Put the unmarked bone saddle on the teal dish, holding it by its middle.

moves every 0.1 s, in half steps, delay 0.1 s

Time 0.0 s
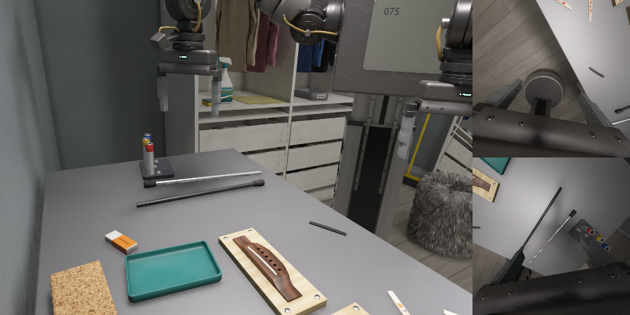C519 R475535416500600500404500528110e467439471 L588543372500600500404500528110e642441368

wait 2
R498498502
R493498503498502500500
R489496504496502499500
R485494505494504499500e495502525
R480492508492504498500e496502530
R478492510491504496500e494506538
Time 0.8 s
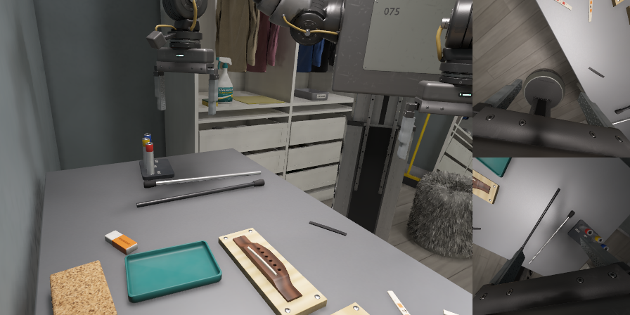C519 R473535416501600498404501530110e466439474 L588543372500600500404500528110e642441368

R475494511491504496500e491512543
R473494511489506496500e491516545
R473496511487506495500e492520549
R473498511485506493500e491524553
R473502511485506493500e489534555
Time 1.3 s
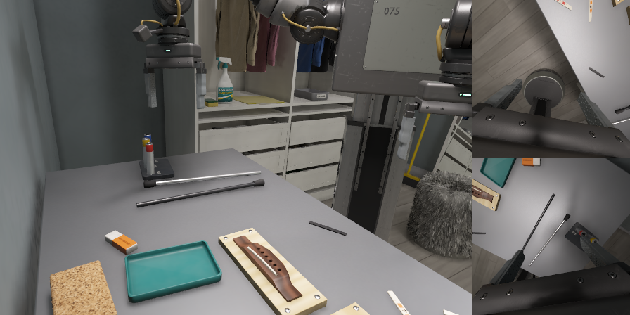C519 R466533419504599488406508533110e464442485 L588543372500600500404500528110e642441368

R476504509484504490500e489538555
R480510506482504490500e489546551
R484514501480502490500e490552549
R489518496480500490500e490558549
R494520489478498487500
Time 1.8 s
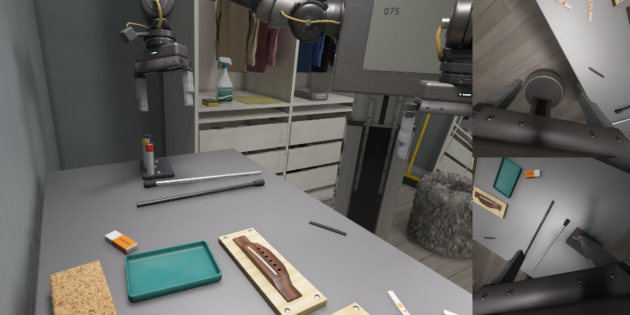C519 R461535421511596473408521535110e461452499 L588543372500600500404500528110e642441368

R502524480476496487500
R511528468476494487500e490578520
R517528459476490487500e491580506
R527526446474488487500e491586496
R536522436474484488500
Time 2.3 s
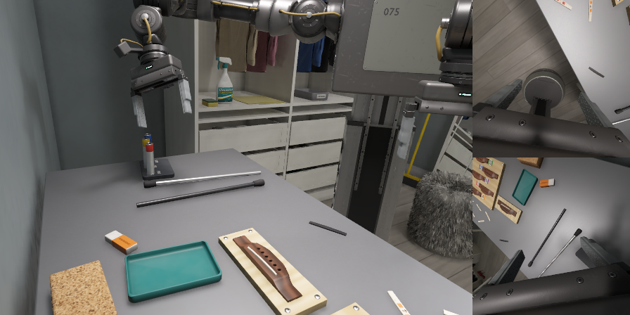C519 R462541415523587456410537525110e459470506 L588543372500600500404500528110e642441368

R544516423473482490500e492580470
R552514417473478492500e495574456
R561504404471476494500e495562444
R569498402472474496500e496556430
R573492405478476498500e499544424
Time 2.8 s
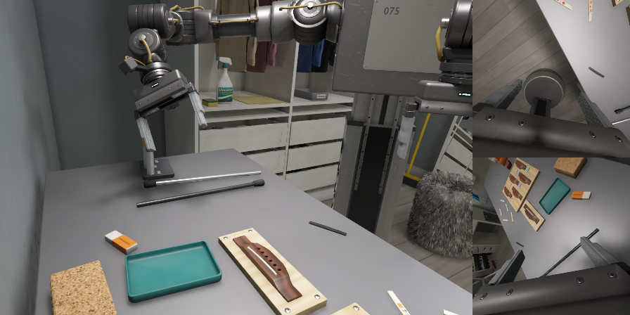C519 R473545396539572443412547500110e457490497 L588543372500600500404500528110e642441368

R570496416489482496500e502528423
R566502426497486495500e502512419
R565504434503488496500e505502417
R566504438504486499500e508496414
R565502442506484501500e510484412
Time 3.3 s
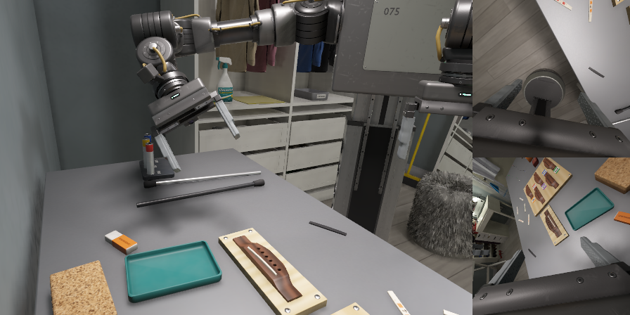C519 R490545375551565444415549481110e458496477 L588543372500600500404500528110e642441368

R560498445507484506500e512472411
R551492449508486512500e515458417
R548492457509484516500e519454416
R552498468512480519500e526448413
R557510481518472524500e536444405
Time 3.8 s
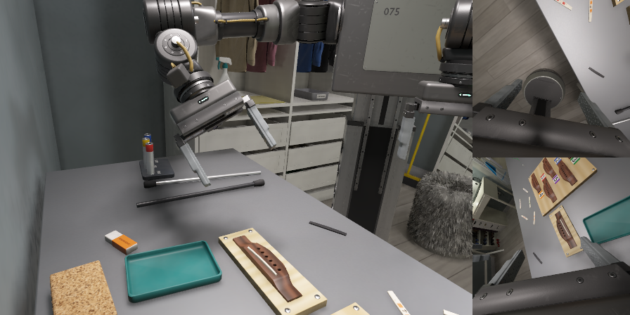C519 R504544362553572455415546472110e461489455 L588543372500600500404500528110e642441368

R551516492521468529500e541436402
R535510499520470531500e546434414
R518500502520474533500e551426421
R503496507519478535500e553424431
R489486504515482534500
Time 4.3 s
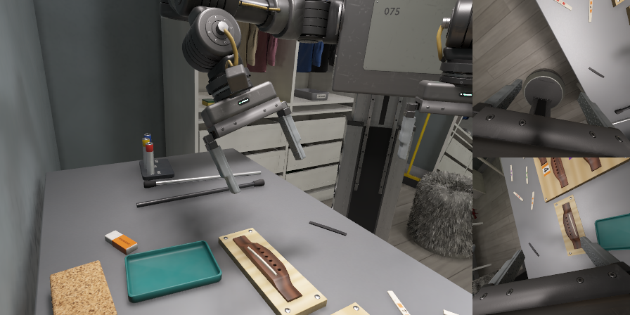C519 R514547359542588480415531458110e471474433 L588543372500600500404500528110e642441368

R479480504514486533500e550432453
R475474503512488533500e551430460
R471470502510490531500e550432467
R469468502508494528500e544444474
R471470502507496524500e539452481
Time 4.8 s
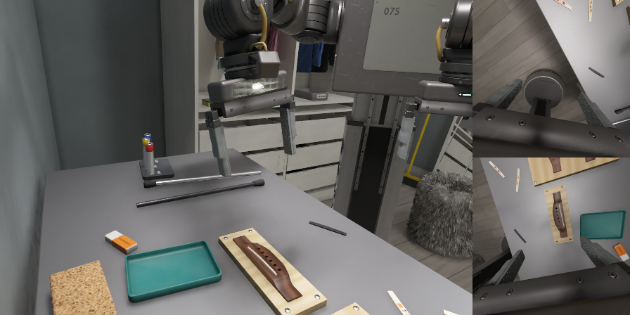C519 R509541360518598495414513450110e483456422 L588543372500600500404500528110e642441368

R473470501506498520500
R478476499505498515500
R484480501503498513500
R490486500
R496494501501500504500
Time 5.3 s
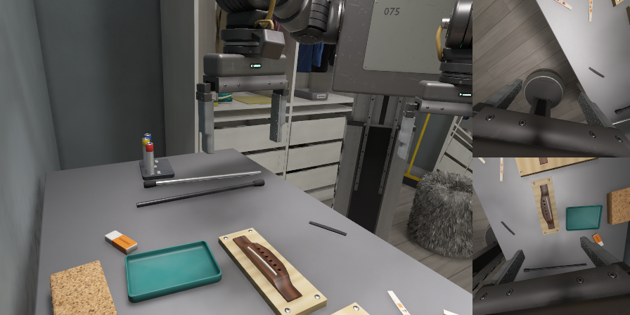C519 R503535360502600500414501448110e490448419 L588543372500600500404500528110e642441368

hold
hold
R507518487500500500460
R514538472500500500460
R523564458500500500460e534540454
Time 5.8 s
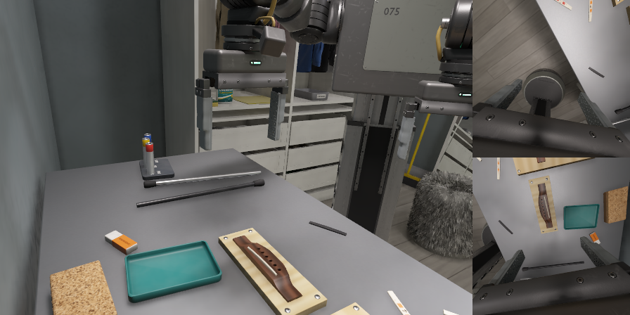C519 R503535360500600500414500448110e491448418 L588543372500600500404500528110e642441368

R527582446500498500460
R527596446500498500460e542578445
R524600452498500500466e539588451
R517588465
R513570478498500502500
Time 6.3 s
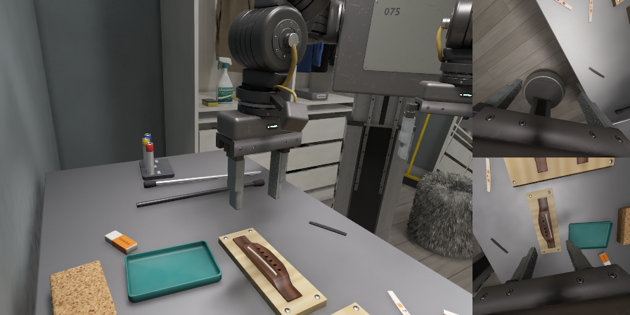C519 R508553349500600501415501447057e501463405 L588543372500600500404500528110e642441368

R506544489
R505526495
R501512496
hold
hold
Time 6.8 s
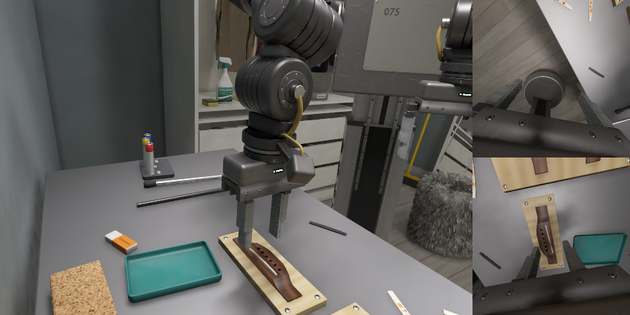C519 R510566344500600500415500448045e505472402 L588543372500600500404500528110e642441368

hold
hold
hold
R504512501500500500465
R506524501
R506532501
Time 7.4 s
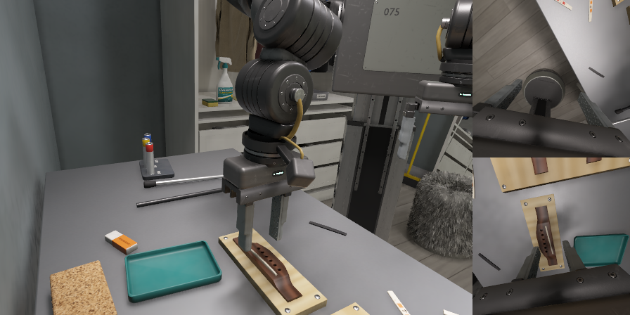C519 R511568344500600500415500448045e505472402 L588543372500600500404500528110e642441368

R504530501
R502526500
R500520500
R500514502
R500510500
